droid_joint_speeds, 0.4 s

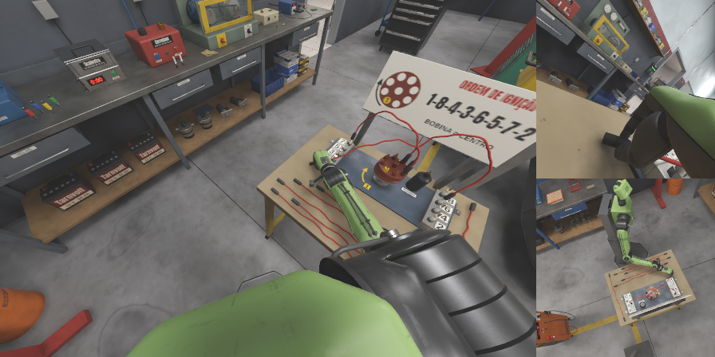R joints 2 29 81 -21 25, 567 -409 26, 45 -20 -87, 87 -13 48, 2, tips 15 35 124, 16 58 125, 7 44 68, -10 40 59. Torso joints 775. Base. Head -18 56. Camera 118 -22 698, 53 -17 -83, -31 -95 0

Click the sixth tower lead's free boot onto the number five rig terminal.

[-0.07, 0.12, 0.20, 0.01, -0.06, 1.00, 0.000, 0.000, 0.000, 0.000, 0.000, 0.000, 0.000, 0.000, -0.009, 0.000, 0.003, -0.006, 0.000, 0.000, 0.000, 0.000, 0.00, 0.00]
